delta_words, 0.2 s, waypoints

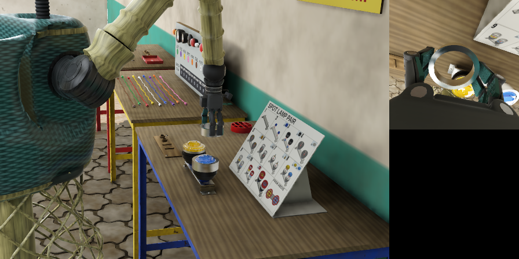R 85 605 1872, 0 100 1, 27 1 -96, 90. Base. Camera 751, 1 31 95, 100 -3 0

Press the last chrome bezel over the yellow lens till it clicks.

R left 33 up 13 near 50 tipnear 1 close 11 B500500500
